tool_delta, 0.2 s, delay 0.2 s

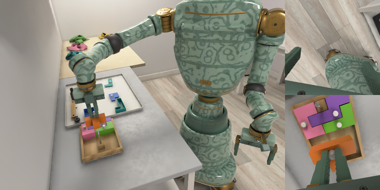R -230 467 668, 1 100 0, 97 -1 22, 11. L 401 664 583, 0 100 0, -89 0 46, 110. Base. Camera 1373, -4 51 86, 100 7 0

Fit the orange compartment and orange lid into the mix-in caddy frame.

R500500547500500501489 L500500500
